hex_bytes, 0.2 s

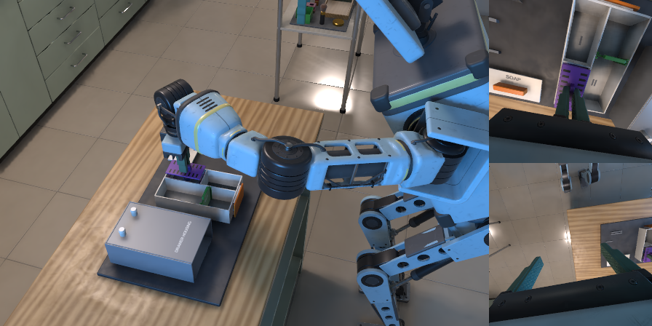R 147 645 1239, 0 100 0, -20 0 -98, 110. L -160 895 912, 1 100 1, -27 1 -96, 7. Base. Camera 981, -1 70 72, 100 1 0

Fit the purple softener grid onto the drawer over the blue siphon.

8008008008008008000007FE7FD8687E5808809FFF800800800
